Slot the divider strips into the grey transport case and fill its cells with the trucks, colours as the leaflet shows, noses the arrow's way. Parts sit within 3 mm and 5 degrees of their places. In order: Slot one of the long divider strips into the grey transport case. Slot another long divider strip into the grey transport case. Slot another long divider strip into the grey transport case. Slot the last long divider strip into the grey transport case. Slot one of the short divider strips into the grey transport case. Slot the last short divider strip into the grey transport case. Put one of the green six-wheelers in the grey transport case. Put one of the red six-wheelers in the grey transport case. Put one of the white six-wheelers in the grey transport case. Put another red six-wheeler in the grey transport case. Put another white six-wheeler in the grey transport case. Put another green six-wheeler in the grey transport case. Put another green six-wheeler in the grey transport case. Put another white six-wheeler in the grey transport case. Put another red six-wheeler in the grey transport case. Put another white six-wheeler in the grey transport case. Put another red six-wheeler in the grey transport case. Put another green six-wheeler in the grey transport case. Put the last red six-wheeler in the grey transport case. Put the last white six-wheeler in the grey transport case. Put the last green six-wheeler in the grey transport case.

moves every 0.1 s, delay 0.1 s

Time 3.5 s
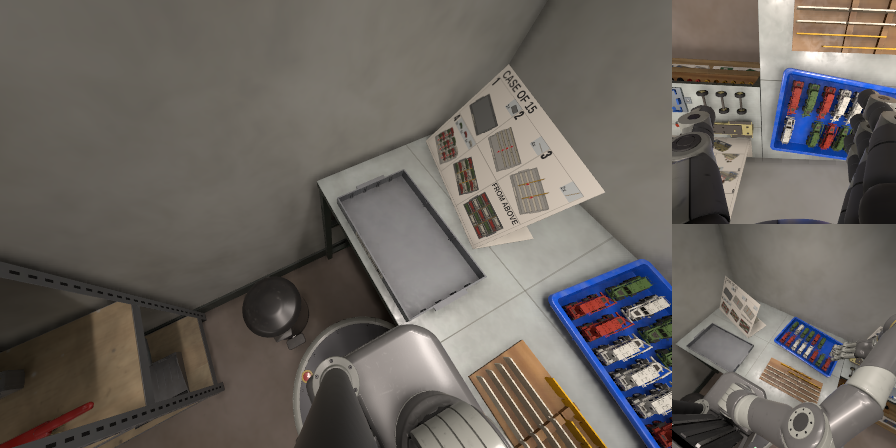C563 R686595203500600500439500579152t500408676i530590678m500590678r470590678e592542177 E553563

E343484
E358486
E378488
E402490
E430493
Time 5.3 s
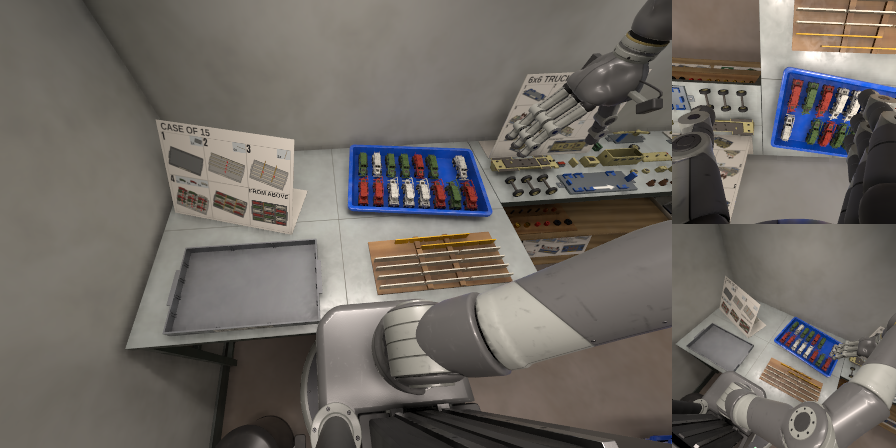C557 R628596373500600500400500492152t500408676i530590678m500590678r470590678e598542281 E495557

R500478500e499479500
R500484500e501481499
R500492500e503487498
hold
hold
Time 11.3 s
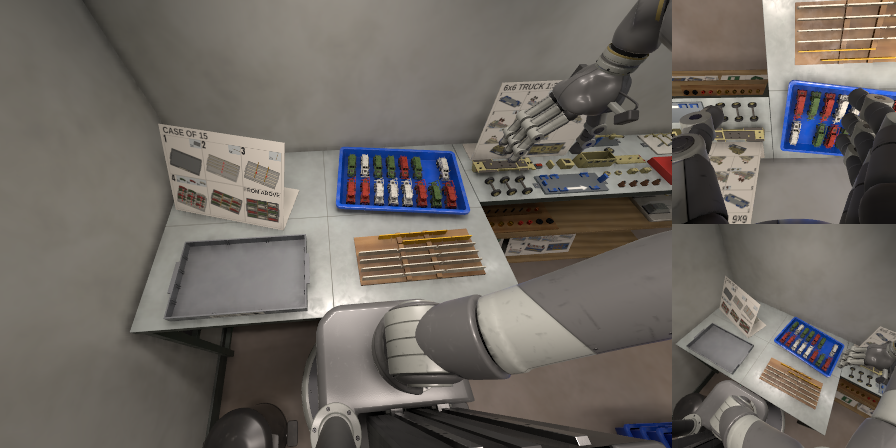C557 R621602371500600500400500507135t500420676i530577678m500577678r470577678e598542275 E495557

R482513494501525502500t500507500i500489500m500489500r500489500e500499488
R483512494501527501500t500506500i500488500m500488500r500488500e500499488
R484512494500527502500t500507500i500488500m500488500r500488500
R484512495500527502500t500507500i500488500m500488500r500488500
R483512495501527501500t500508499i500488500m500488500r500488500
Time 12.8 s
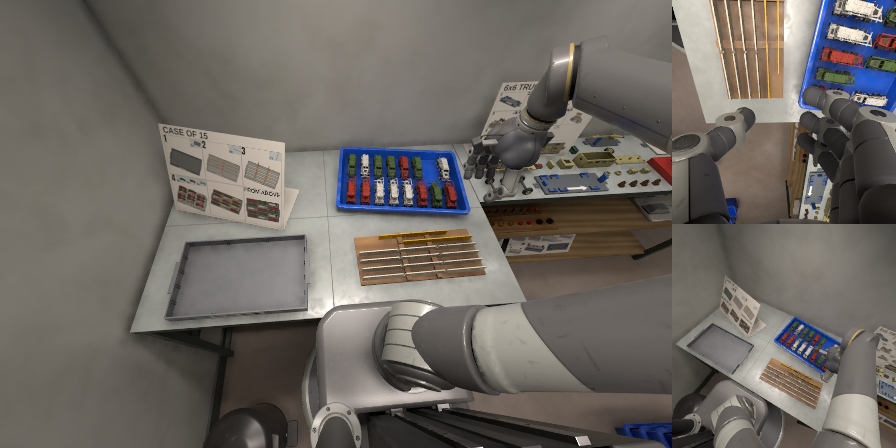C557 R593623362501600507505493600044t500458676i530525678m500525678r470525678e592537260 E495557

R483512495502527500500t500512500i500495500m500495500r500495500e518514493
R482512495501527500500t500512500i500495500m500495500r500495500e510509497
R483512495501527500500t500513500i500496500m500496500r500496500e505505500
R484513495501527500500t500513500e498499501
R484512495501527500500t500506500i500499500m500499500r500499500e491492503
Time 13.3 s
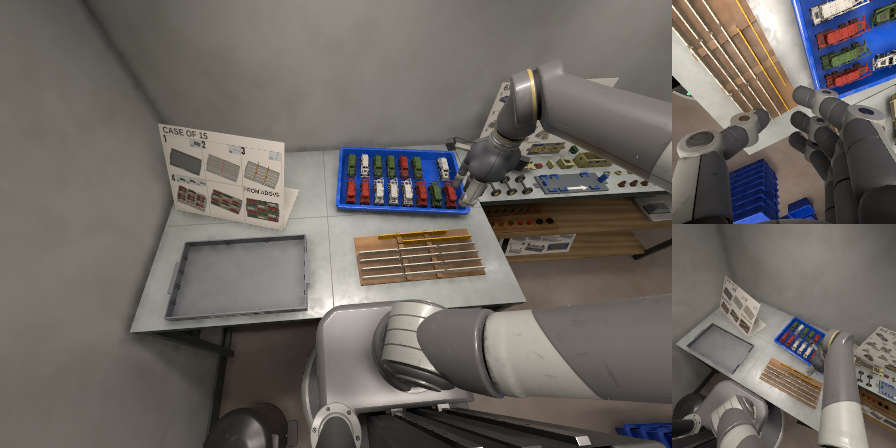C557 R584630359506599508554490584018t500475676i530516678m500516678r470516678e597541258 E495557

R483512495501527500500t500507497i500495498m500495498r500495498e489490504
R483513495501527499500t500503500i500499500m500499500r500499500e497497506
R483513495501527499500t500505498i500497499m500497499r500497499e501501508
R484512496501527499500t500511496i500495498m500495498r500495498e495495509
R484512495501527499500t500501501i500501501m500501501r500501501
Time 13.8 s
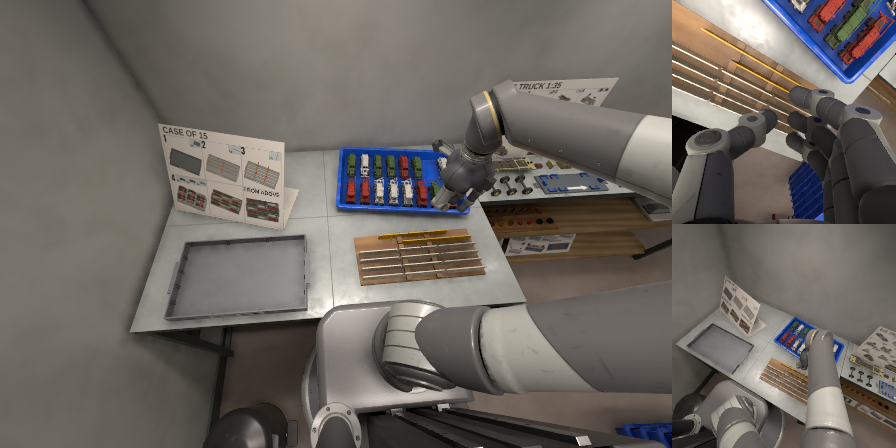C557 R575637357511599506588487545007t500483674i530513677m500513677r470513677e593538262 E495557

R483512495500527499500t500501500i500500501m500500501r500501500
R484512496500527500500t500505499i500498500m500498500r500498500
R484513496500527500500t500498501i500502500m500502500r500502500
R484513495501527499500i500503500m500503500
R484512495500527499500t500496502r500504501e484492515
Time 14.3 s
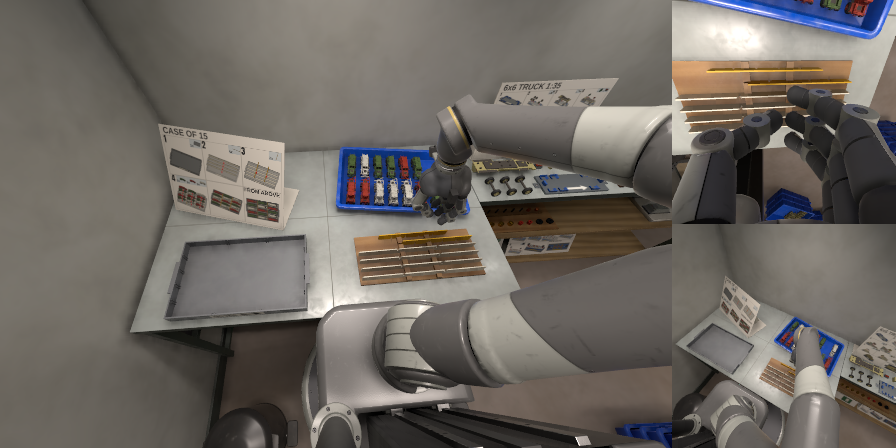C557 R566644354515599499599485495006t500485674i530513678m500513678r470513677e583531270 E495557

R484512495500527499500r500502501e485493517
R484513496500527499500e480491517
R484513496500527499500e477491517
R484512496500527499500
R485513496499527499500
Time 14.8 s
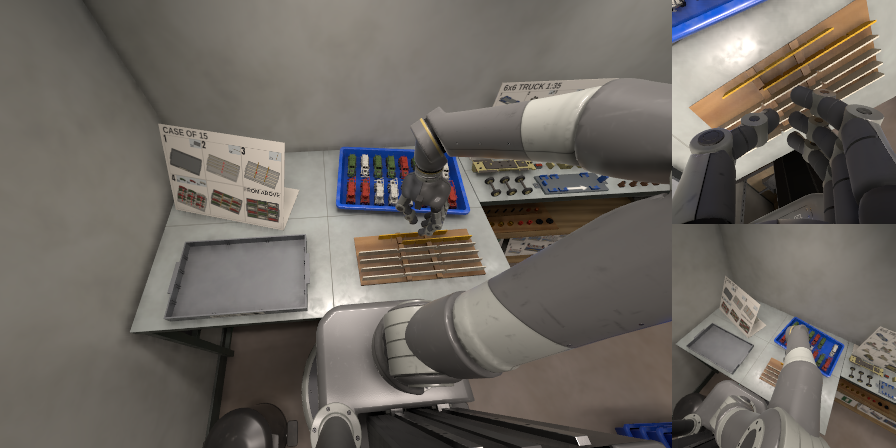C557 R557651351515599491582483446010t500483676i530516678m500516678r470516678e573527280 E495557

R485513496499526500500
R485513496500526500500e498502515
R485512495499527499500e501503515
R485513495499527500500e494502515
R484514496499527500500e486498514
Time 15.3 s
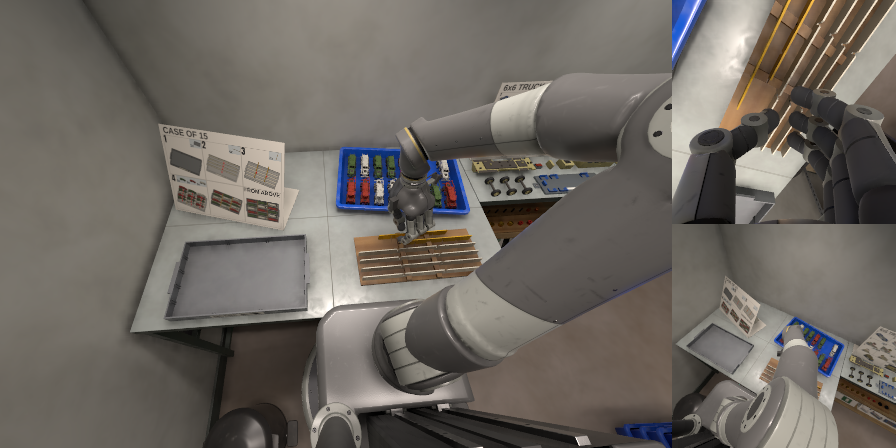C557 R548659348509598483545481413010t500483676i530516678m500516678r470516678e569528289 E495557

R484514495499526500500e485498514
R487513496499518500500e482497511
R491511497500510500500e477496508
R492509498500507500500e474495506
R492508497500506500500e474496506
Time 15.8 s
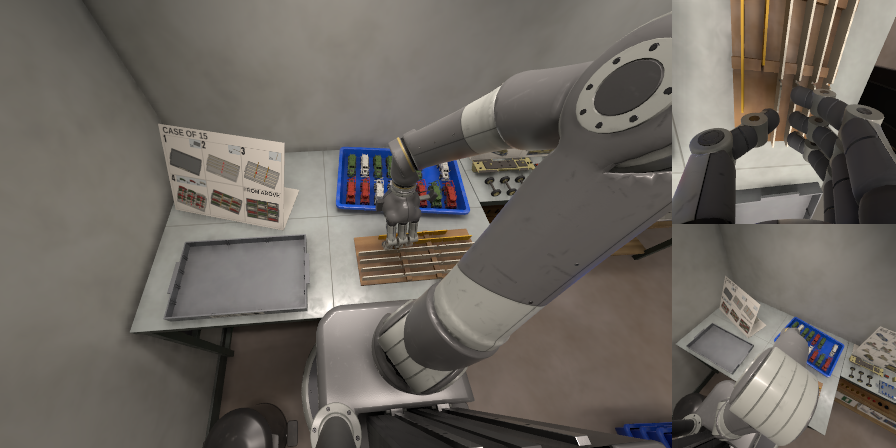C557 R542665346503598479515479403010t500483676i530516678m500516678r470516678e558526296 E495557

R492508498500505500500e476497506
R493510498500503500500e481499508
R495511498e485500509
R497508499e491500506
hold
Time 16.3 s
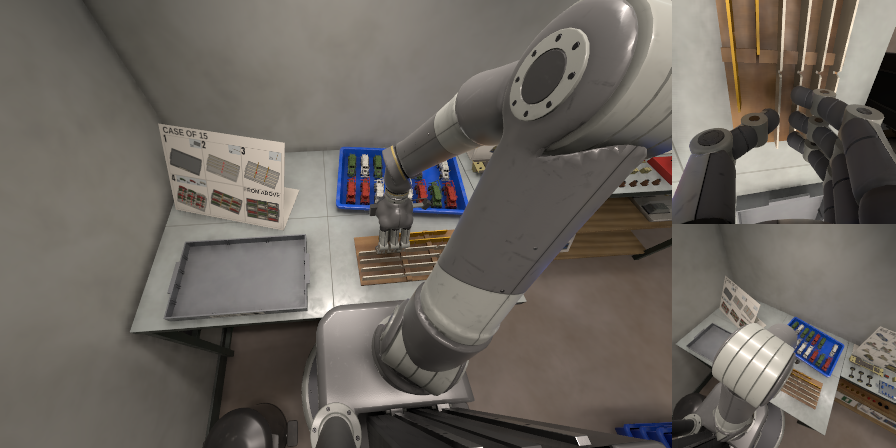C557 R538671345502598479510479403010t500483676i530516678m500516678r470516678e549525300 E495557

hold
hold
R500506501500501500500e496501505
R499513501e492503512
R499517501e491505516
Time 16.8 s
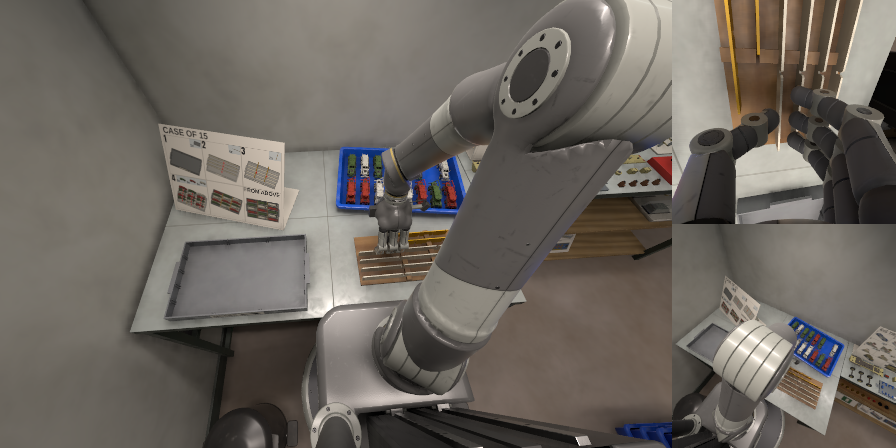C557 R538673346502598479509479403010t500483676i530516678m500516678r470516678e547526302 E495557

R499519500e491506517
R500517500e492506515
R500513500e494504511
R500507500
hold
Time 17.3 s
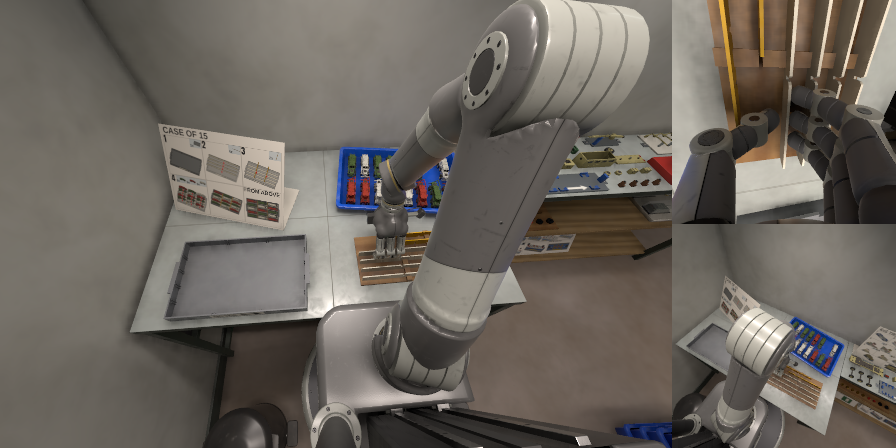C557 R538681346502598479509479403010t500483676i530516678m500516678r470516678e544529310 E495557

hold
hold
Rt500503500i500496500m500496500r500495500
Rt500504500
Rt500504500i500495500m500495500r500494500
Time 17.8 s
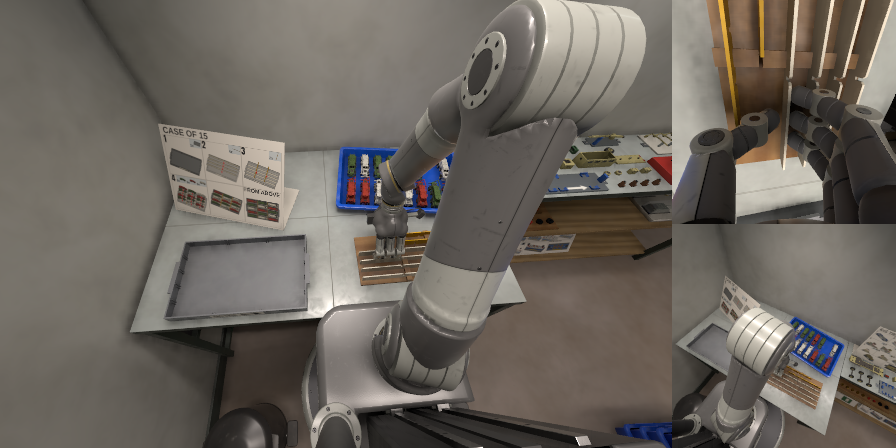C557 R538681346502598479509479403006t500484676i530513678m500513678r470513678e544529310 E495557

Rt500504500i500495500m500495500r500498499
Rt500504500i500499500m500498500r500500499
Rt500504500i500501500m500501500
Rt500501499i500499499m500499499r500498499
Rt500503498i500496498m500496498r500496499
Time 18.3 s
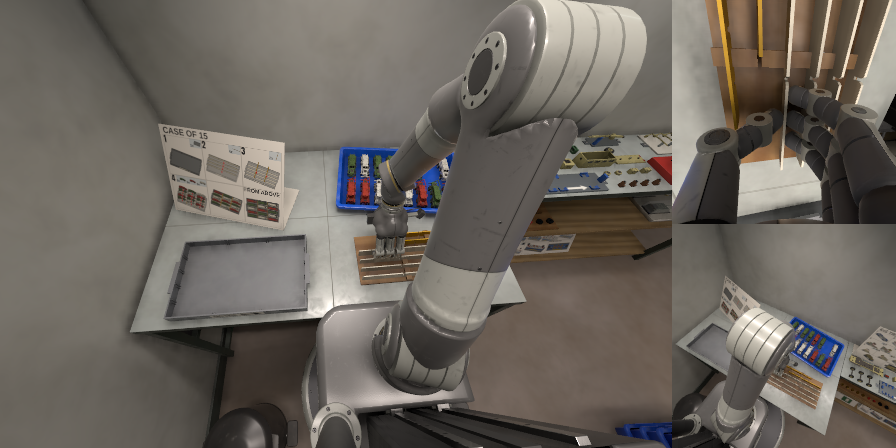C557 R538681346502598479509479403001t500488676i530512678m500512678r470512678e544529310 E495557

Rt500505497i500494498m500494498r500494499
Rt500506497
Rm500496499r500496499
Rr500497499e495499500
Ri500497499e490499500
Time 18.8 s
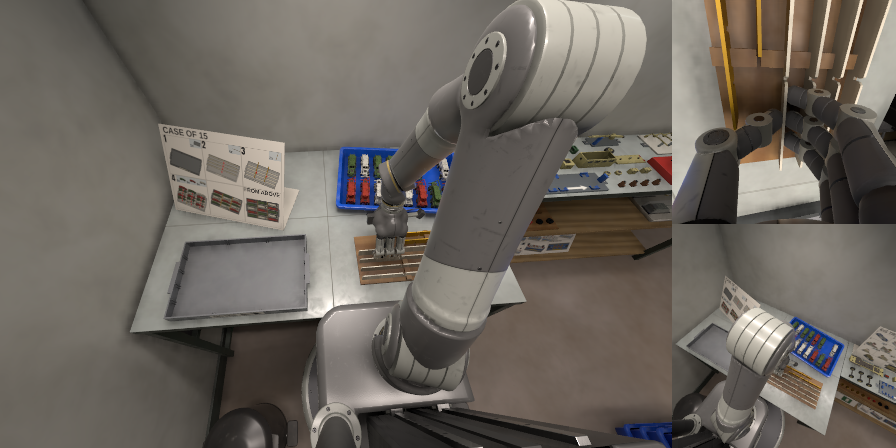C557 R538681346502598479509479403000t500488675i530510678m500510678r470510678e543529310 E495557

Re488499500
Re488499499
Re488499500
Re488500500
Re488500500
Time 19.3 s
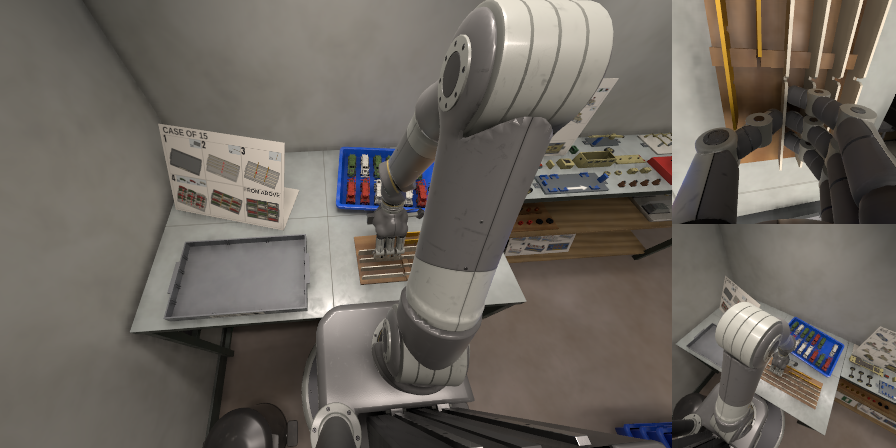C557 R538681346502598479509479403000t500488675i530510678m500510678r470510678e536529310 E495557

Re488500500
Re488500500
Re489500500
Re489500500
Re488501500
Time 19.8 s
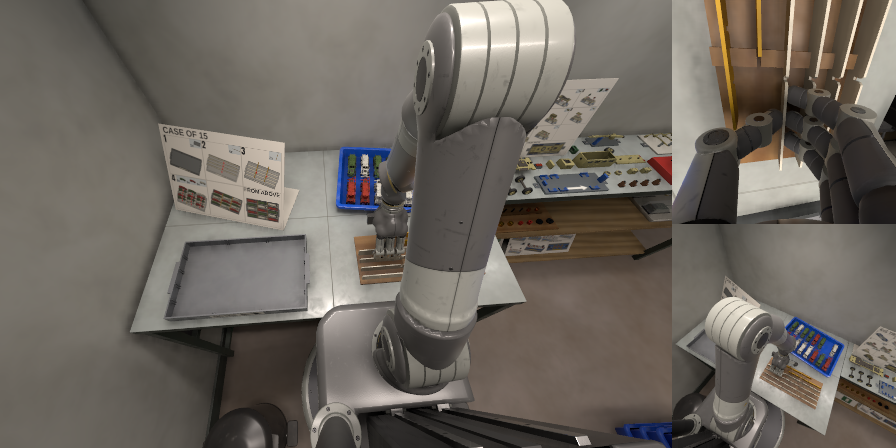C557 R538681346502598479509479403000t500488675i530510678m500510678r470510678e530529310 E495557

Re487501500
R500494500
R500485501
R499476501
R497469501
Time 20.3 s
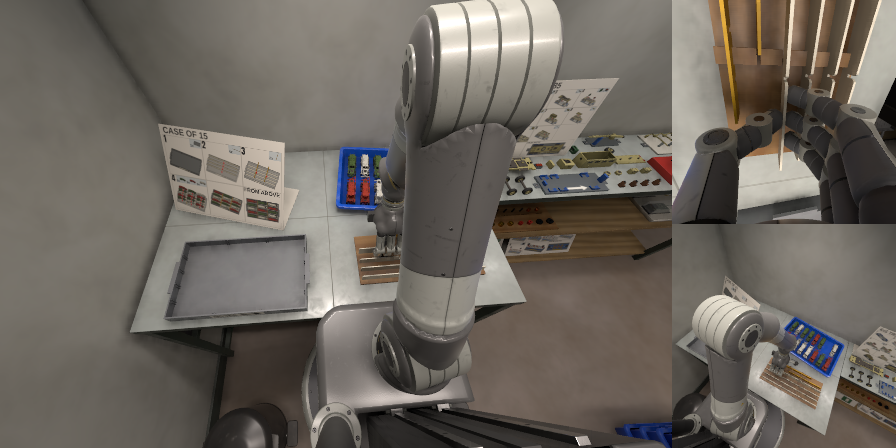C557 R538675346502598479509479403000t500488675i530510678m500510678r470510678e528527304 E495557

R490463497500498500500
R481457491500494500500
R473455486500485499500
R470457483500476499500
R469460483500470500500
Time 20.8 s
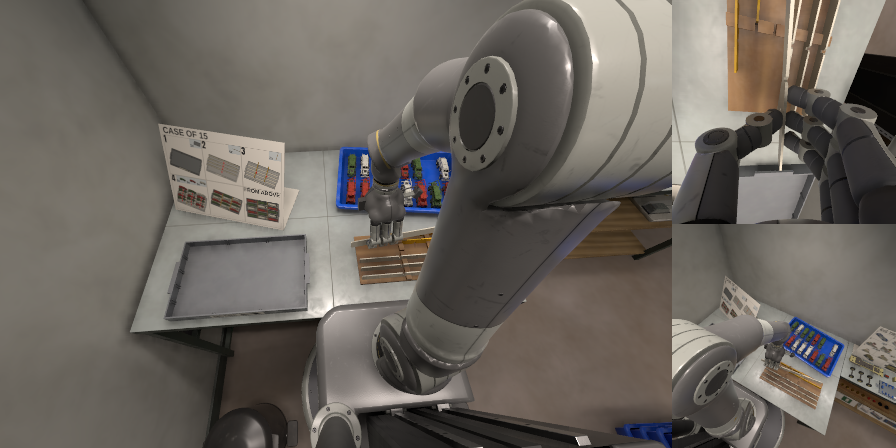C557 R527652341507598482530481407000t500488675i530510678m500510678r470510678e533520279 E495557

R470462483500468501500
R470462483500468501500
R470462483500468500500
R471462483499468500500
R470462483499468501500
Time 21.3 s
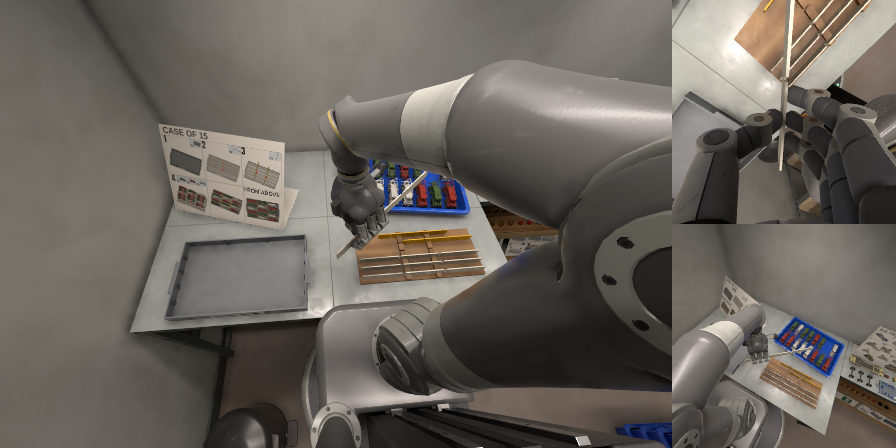C557 R511631331515598490578482441000t500488675i530510678m500510678r470510678e542519260 E495557

R469463484499468501500
R467464484500468501500
R464467486500468501500e510502497
R461471487499468501500e505500505
R457480491499468501500
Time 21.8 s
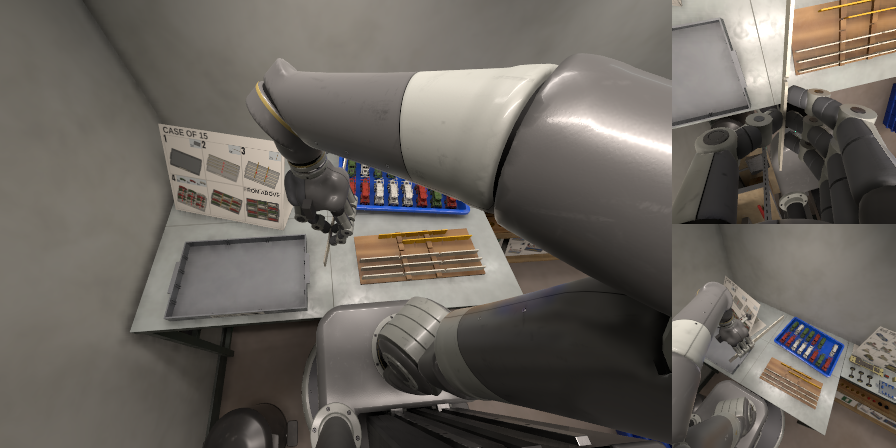C557 R492611323516599500599484497000t500488675i530510678m500510678r470510678e548521255 E495557

R454492495499468501500
R457509502499469501500
R463525510499469501500
R471536515499468502500m500497499r500496498
R478542517500468502500
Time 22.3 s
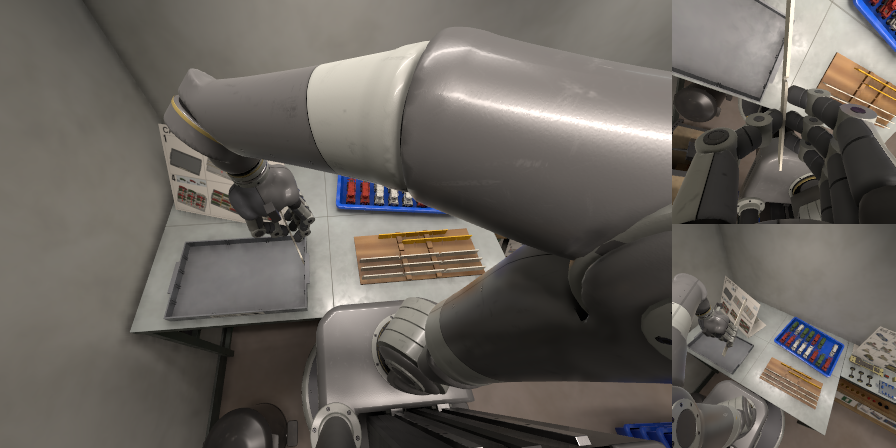C557 R470618326513599508582485555000t500488675i530510678m500510678r470509678e537519266 E495557

R484545517500469502500
R486545518499469502500
R487545519499469502500
R488546520500468502500
R488546519500468502500
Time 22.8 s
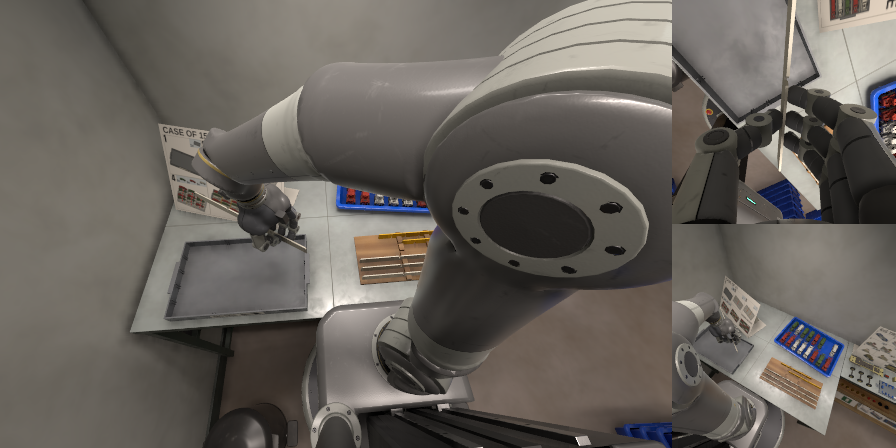C557 R461643336506599512535487593000t500488675i530510678m500510678r470509677e523520278 E495557

R488547519499469502500
R488546519500474501500
R489545518500480501500
R492538513500489501500
R496528508500496502500
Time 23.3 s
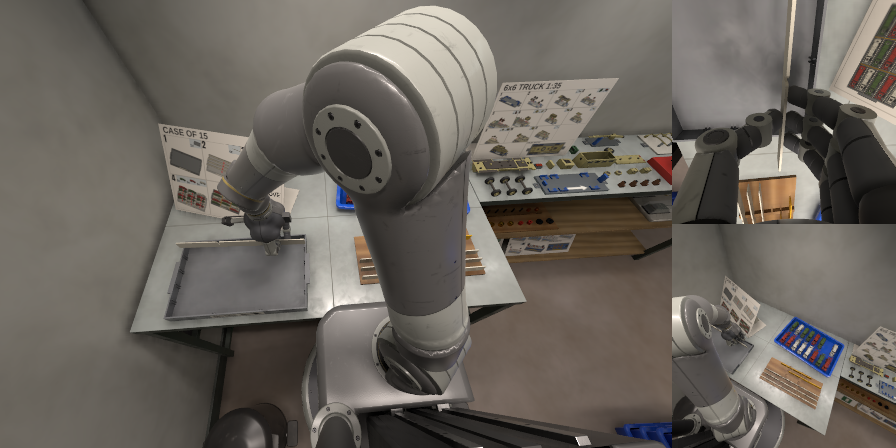C557 R454667344501599511493489599000t500488675i530510678m500510678r470509677e507527293 E495557

R499516504
R501506502501500501500
hold
hold
hold
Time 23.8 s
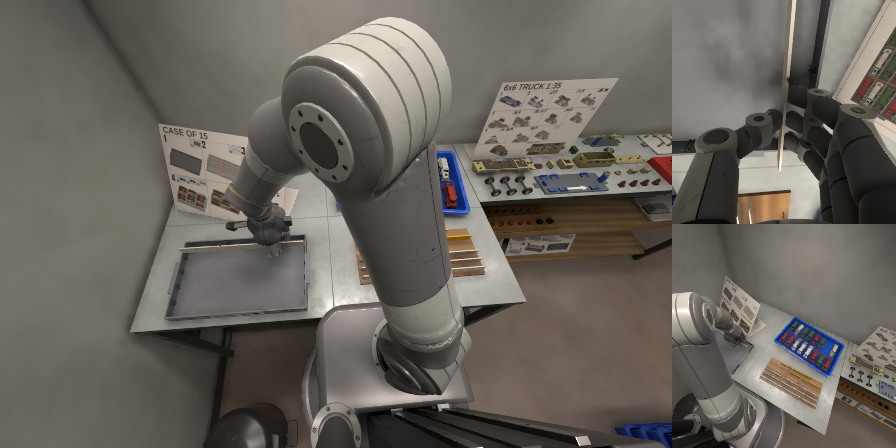C557 R454671346499599512492488599000t500488675i530510678m500510678r470509677e505529296 E495557

hold
R501500500
hold
R501499500
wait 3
R498502499
R496503498
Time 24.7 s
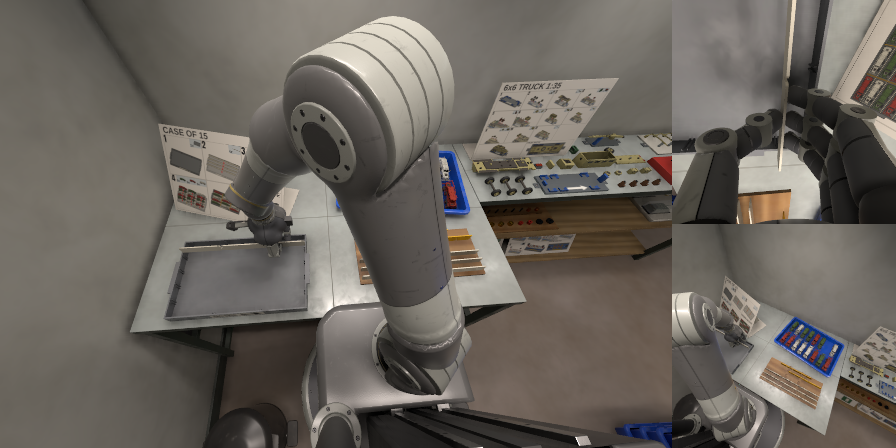C557 R454671346499599512492488599000t500488675i530510678m500510678r470509677e505529296 E495557

R495504498499499500500
R496504498
R498504499
R499504500
R500506500
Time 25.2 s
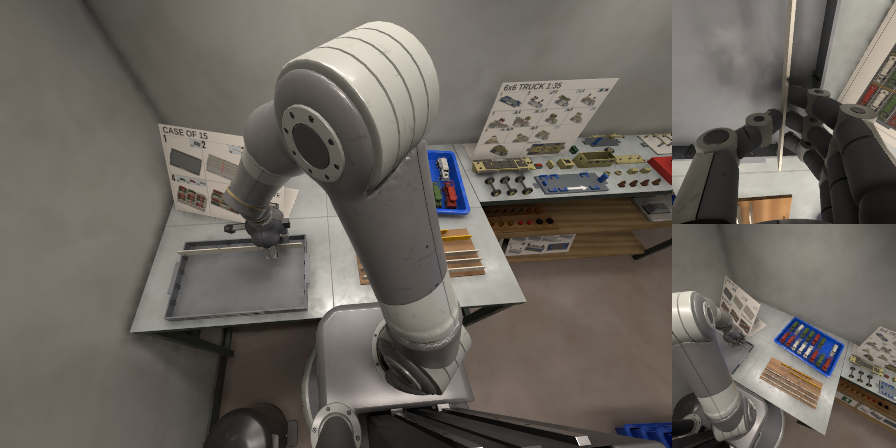C557 R452674345499599511491489599000t500488675i530510678m500510678r470509677e503530297 E495557

R500508500
R500511500
R500514500
R500513500
R500510500
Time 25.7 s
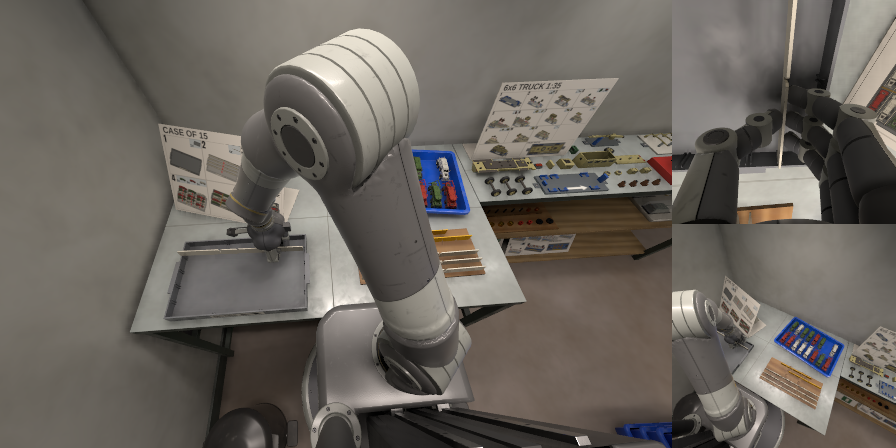C557 R452680345499599511491489599000t500488675i530510678m500510678r470509677e499532300 E495557

hold
hold
hold
R501495500
R501488500
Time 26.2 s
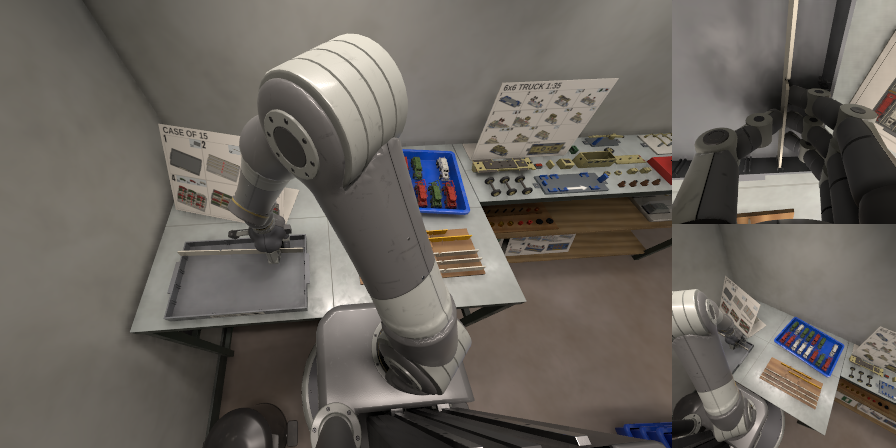C557 R452681345499599511491489599000t500488675i530510678m500510678r470509677e499532300 E495557

R500483500
R500482499
R500484500
R500487500
R500492500
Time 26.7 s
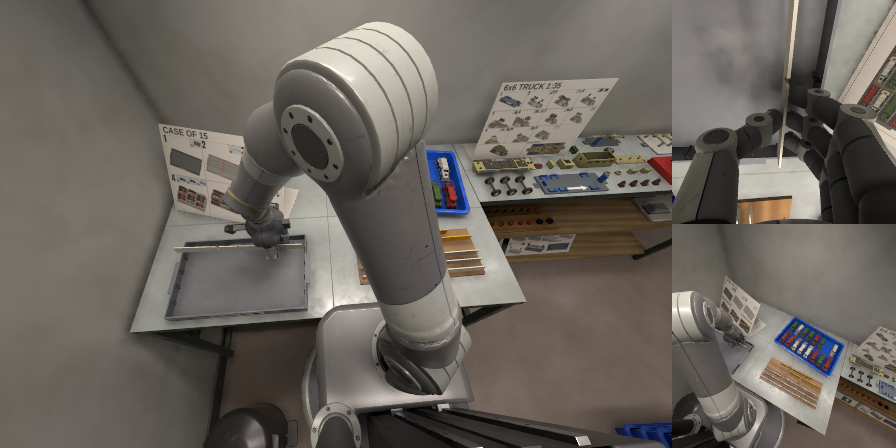C557 R452672345499599511491489599000t500488675i530511678m500510678r470509677e504529296 E495557

hold
hold
R500503502501500497500
R500505503501500495500
R500506503501500495500
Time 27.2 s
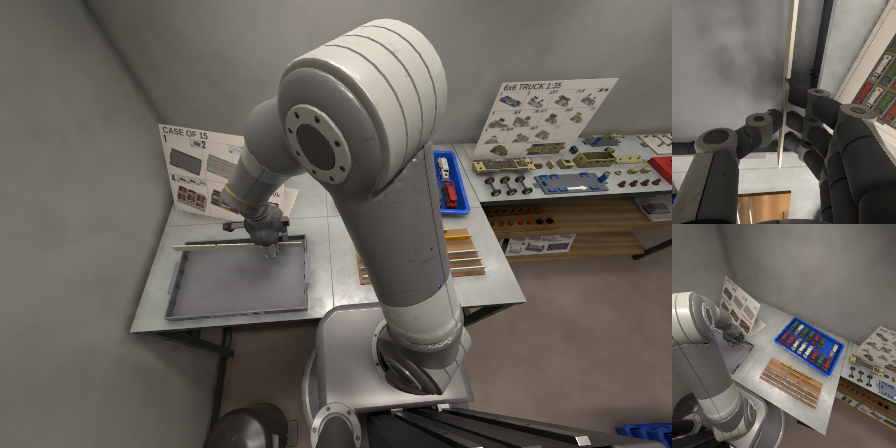C557 R452672345502599512491489599000t500488675i530511678m500510678r470509677e502530297 E495557

R501506503501499495500
R500505502
R500506500
R500506499
R500508500
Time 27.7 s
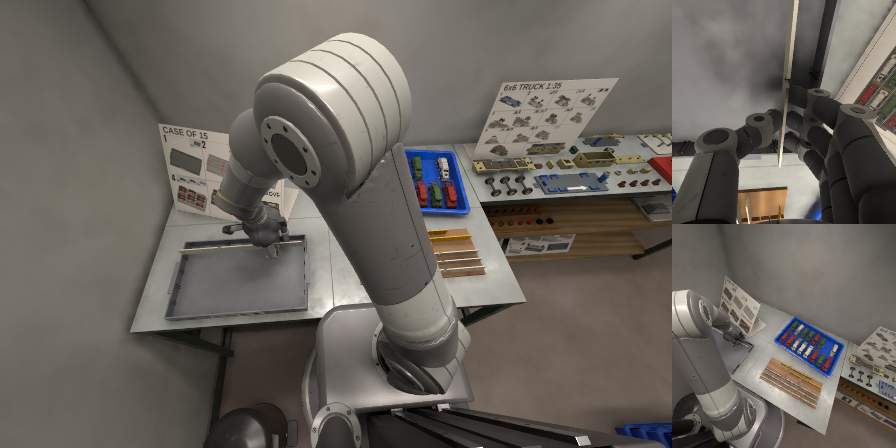C557 R452675346507599512489488599000t500488675i530511678m500510678r470509677e498532298 E495557

R500512500
R501514500
R500512500
R501510499
hold
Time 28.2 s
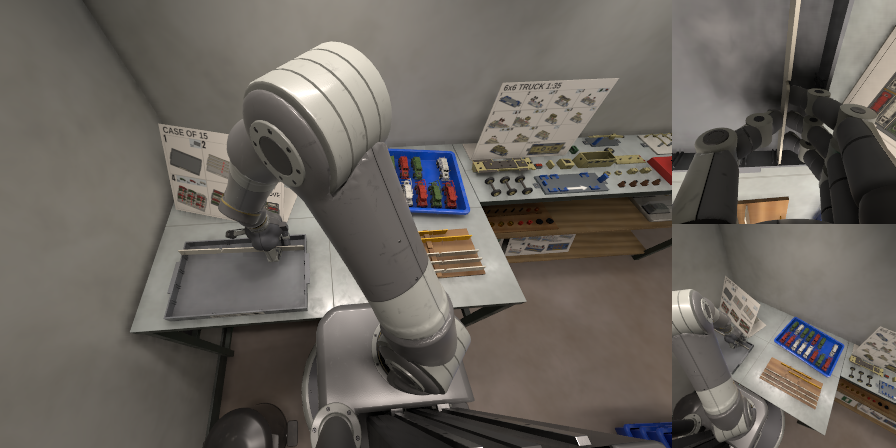C557 R452681346507599512489488599000t500488675i530510678m500510678r470509677e495535300 E495557

R501504500
hold
hold
R500496500
R500489500
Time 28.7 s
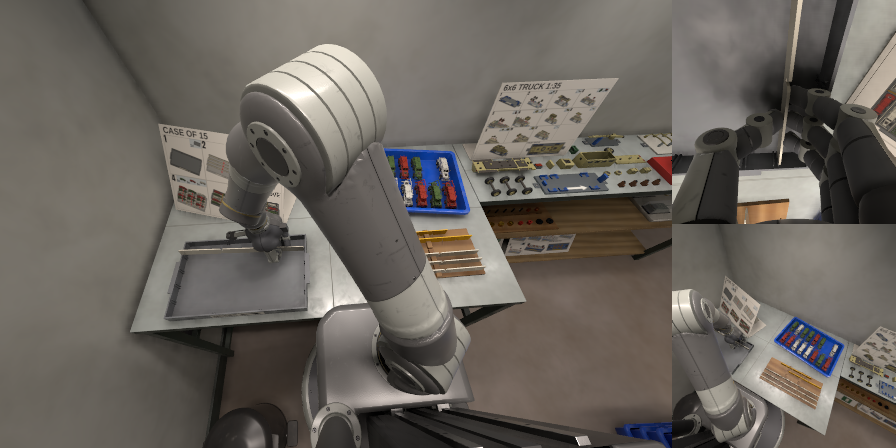C557 R452681346507599512489488599000t500488675i530511678m500510678r470510677e495534300 E495557

R501484500
R501482500
R500484500
R500487500
R500492500
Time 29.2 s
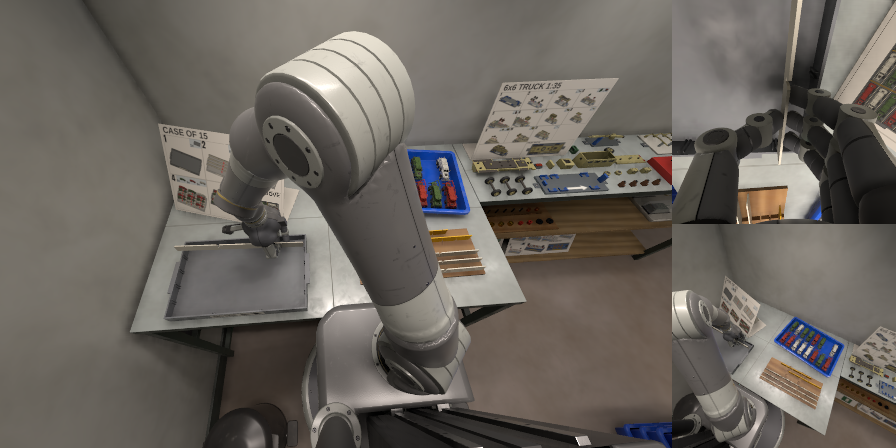C557 R452672346507599513489488599000t500488675i530511678m500510678r470510677e500531297 E495557

hold
hold
R500500500t500504499i500495498m500496498
R500500500
R500502500500501498500
R499504500500501495500
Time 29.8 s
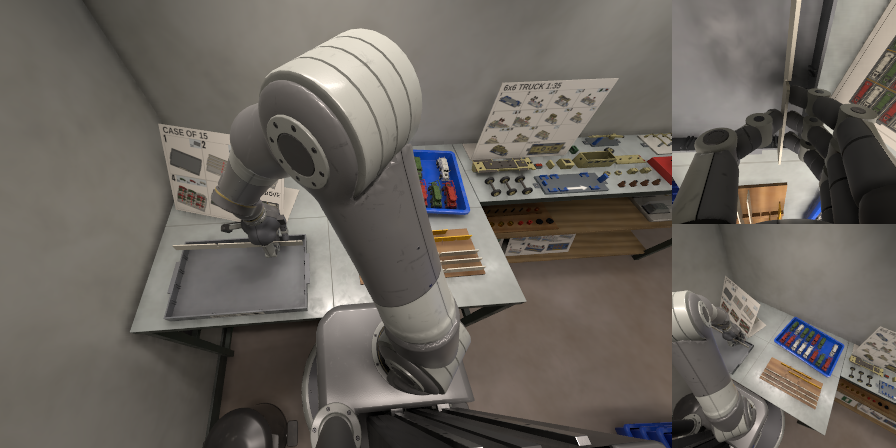C557 R452672346507599513489488599000t500488675i530511678m500510678r470509677e499531297 E495557

R499505499501500494500
R499505499501500495500
R500505500
R500505500
R501506500
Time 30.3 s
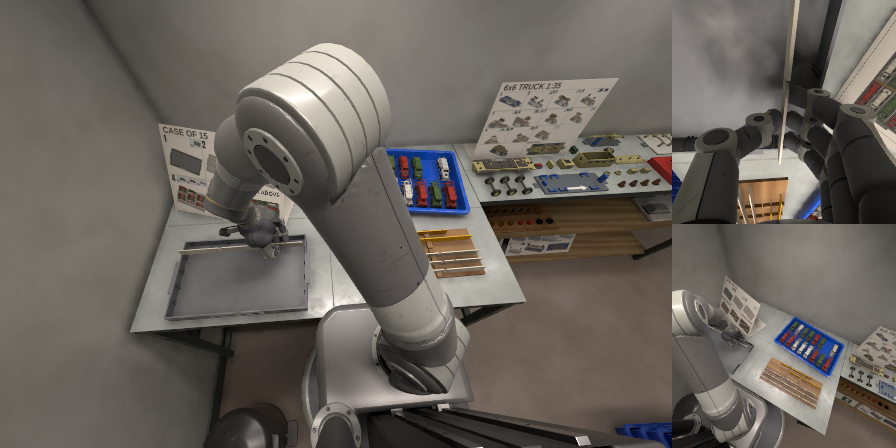C557 R452675346515598513489488599000t500488675i530510678m500510678r470510677e494534297 E495557

R500508500
R500512500
R500515500
R500512500
R501509500
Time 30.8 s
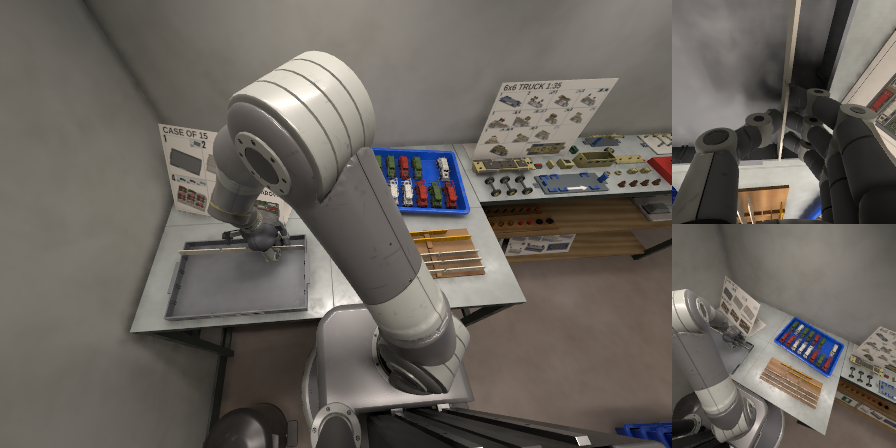C557 R452681346515598513489488599000t500487675i530510677m500510678r470509677e491536300 E495557

R501505500
hold
hold
hold
R500497500
R500490500
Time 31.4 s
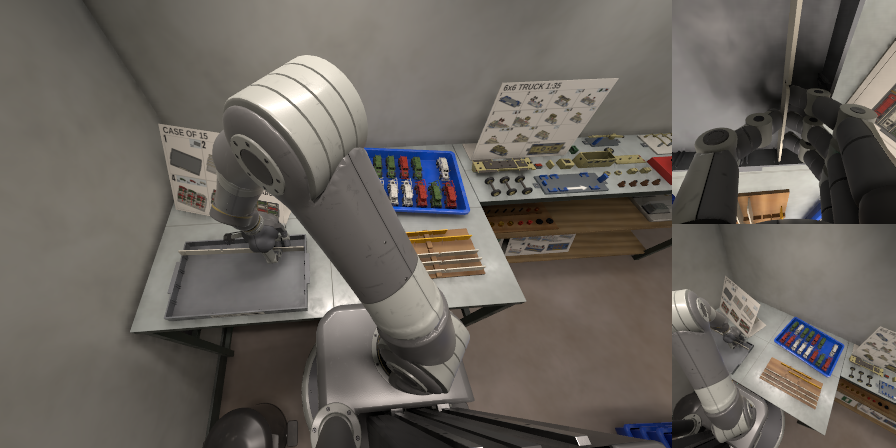C557 R452681346515598513489488599000t500487675i530510677m500509677r470509677e491536300 E495557

R501484500
R500482500
R500484500
R500486500
R501492499
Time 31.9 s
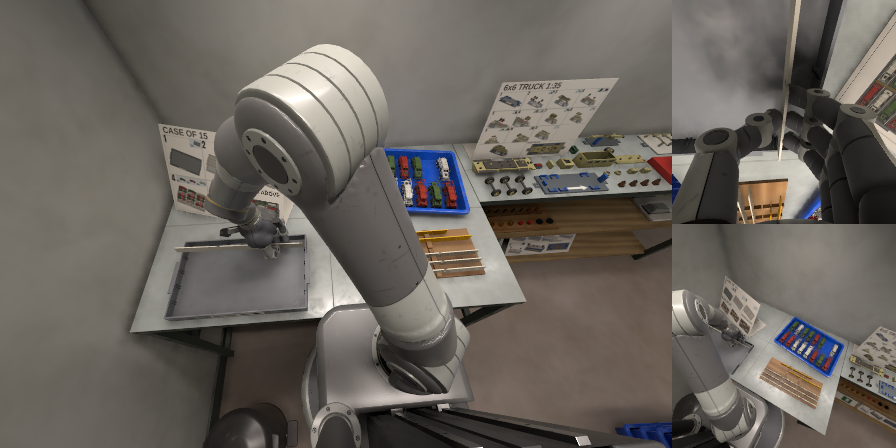C557 R452673346515598513489488599000t500487675i530510678m500510677r470509677e496533296 E495557

R500497500
hold
hold
R502502500499500500500
R504503501
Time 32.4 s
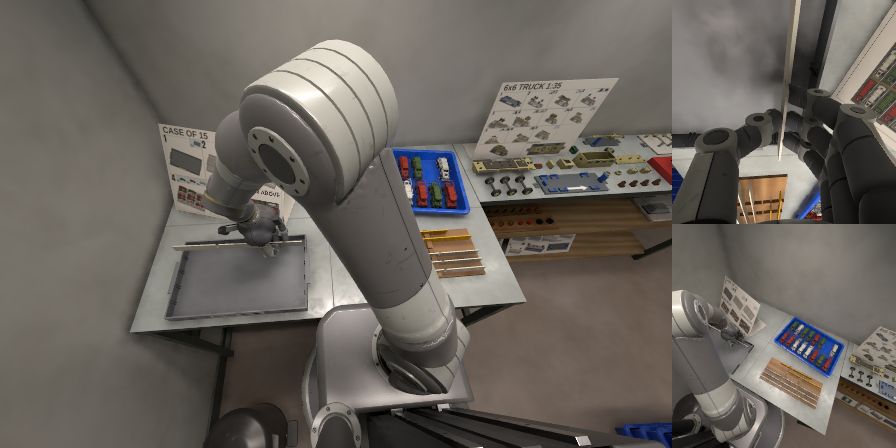C557 R452672346515598513489489599000t500487675i530510678m500510677r470509677e496532297 E495557

R504504501499500500500
R503504500499500500500
R502504500
R501505500
R500506500
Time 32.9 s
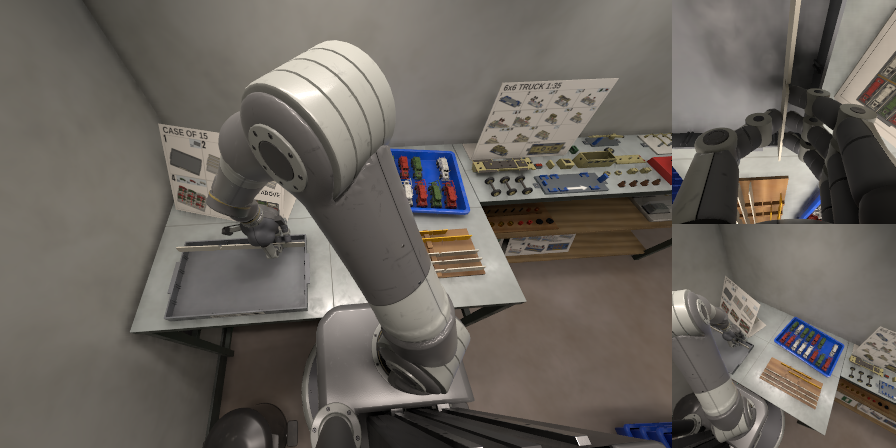C557 R454674346515598512489490599000t500487675i530510678m500510677r470509677e496533298 E495557

R500509500t500506498i500497499r500497500
R501512500
R501514500
R501514500
R501513501
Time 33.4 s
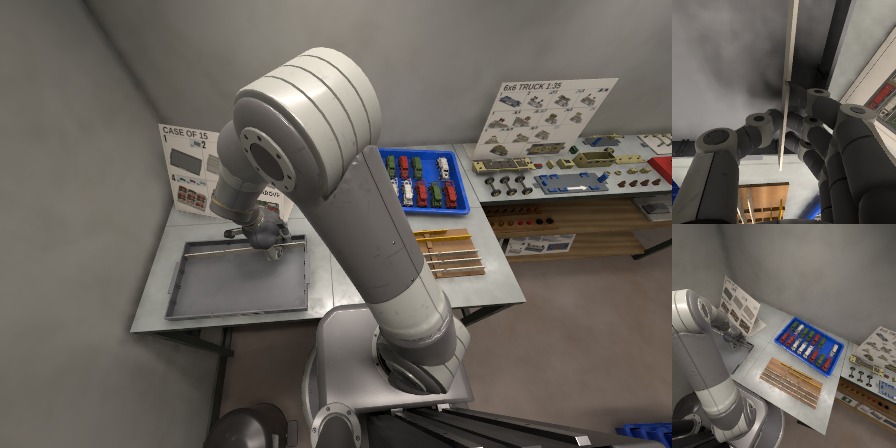C557 R453679346515598512489490599000t500488675i530510678m500510677r470509678e492536300 E495557

R501509500
hold
hold
R500496500
R500489500
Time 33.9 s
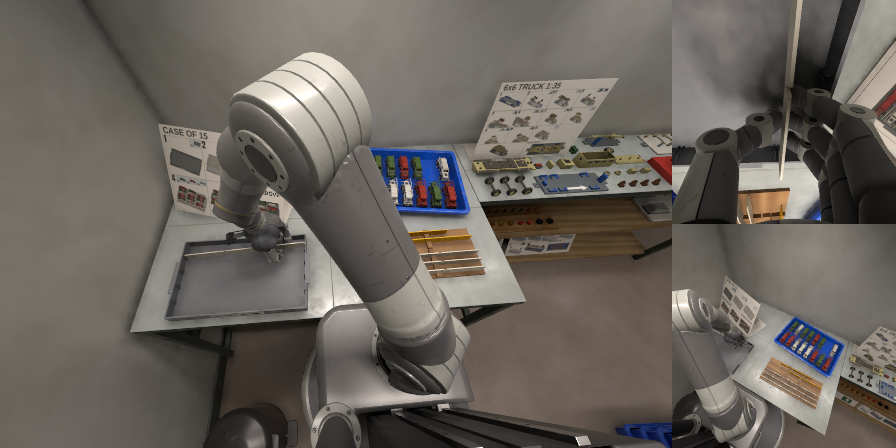C557 R454681346515598512489490599000t500488675i530510678m500510677r470509678e492536300 E495557

R500484500
R500483500
R500484500m500498500r500496498
R500486500
R500492500
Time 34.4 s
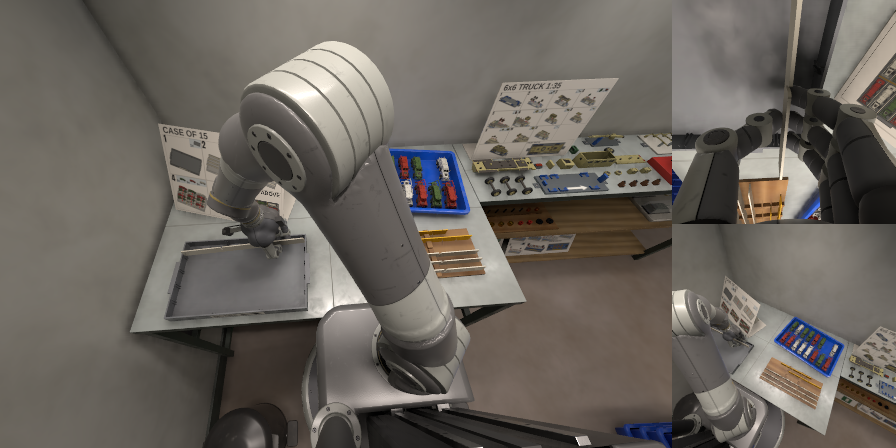C557 R454673346515598512489490599000t500488675i530510678m500510678r470509678e497532297 E495557

hold
hold
hold
R500503500500500501500
R500506499499500502500
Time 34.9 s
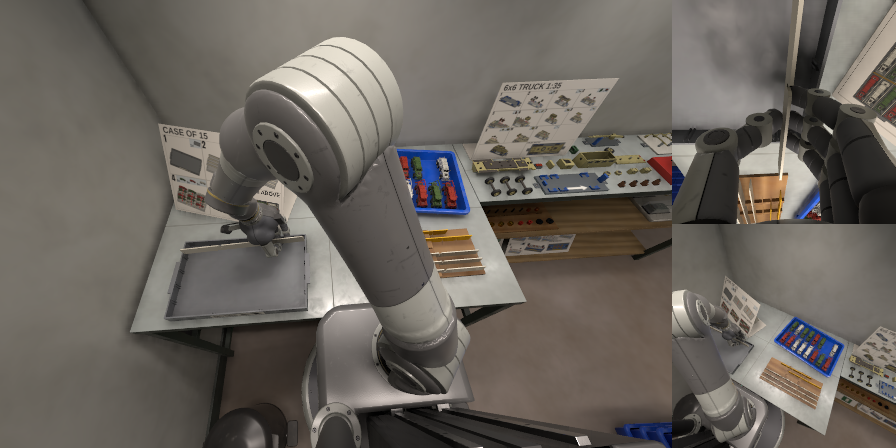C557 R454672346515598512489490599000t500488675i530511678m500510678r470509678e497532297 E495557

R500507499499500503500
R499507500500499504500
R500507499500500504500
R500507498500500503500
R499507499500500503500
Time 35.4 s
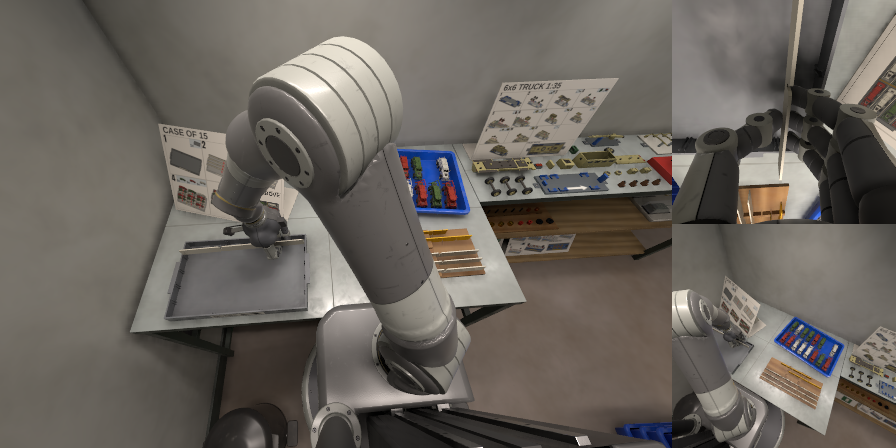C557 R453676346510599511490490599000t500488675i530511678m500510678r470509678e497533299 E495557

R499506499500500503500
hold
R501501500
hold
hold
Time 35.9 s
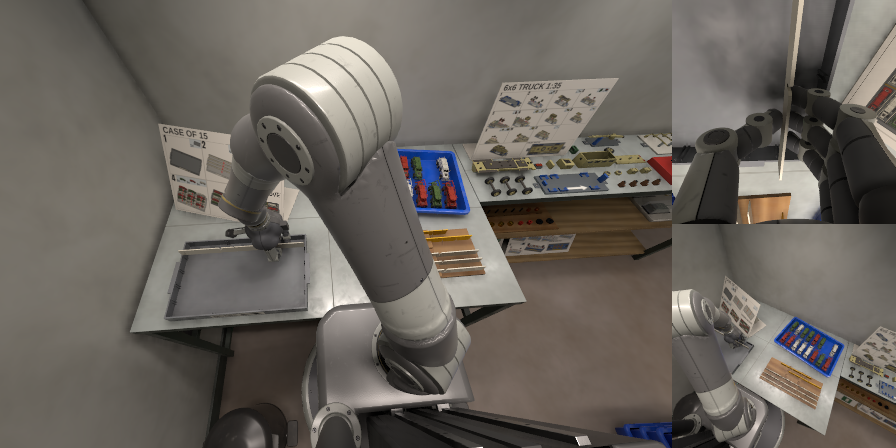C557 R453678345507599511490490599000t500488675i530511678m500510678r470509678e497533299 E495557

R500501500500500501500
R500503500
R500505500500499501500
R500505500
R500506500
